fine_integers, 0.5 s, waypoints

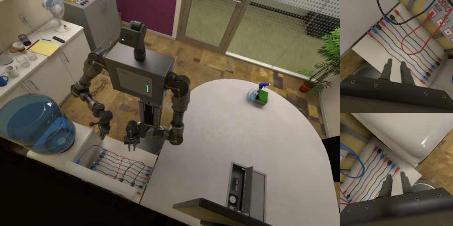R 374 -204 927, 44 -13 -89, -60 -78 -19, 23. L 383 53 936, 43 12 -89, 49 -87 12, 23. Base. Camera 702 331 2128, -52 -8 -85, -33 94 11
37351,-20429,92660,-28374,10288,-7374,2327,38335,5338,93559,-29446,-8108,-7235,2327,0,0,0

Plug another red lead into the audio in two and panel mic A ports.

39513,-18886,86251,-27231,18007,-7313,2327,39564,15808,84927,-24289,-14736,-7056,2327,22,0,0
